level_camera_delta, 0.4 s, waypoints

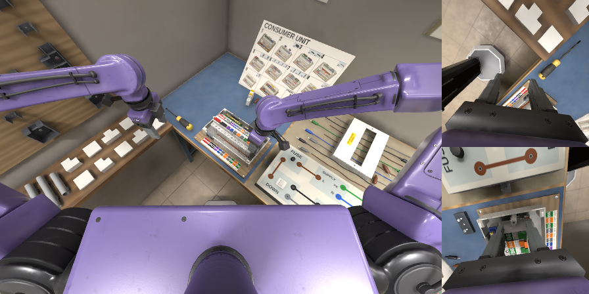R 141 534 273, 0 100 1, -66 1 -75, 44. L -217 431 288, 0 100 0, 19 0 98, 57. Base. Head 0 64. Camera 619, 0 90 44, 100 0 0

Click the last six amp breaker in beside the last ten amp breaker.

R500501501500500500490 L500501502500500500500 B500500500
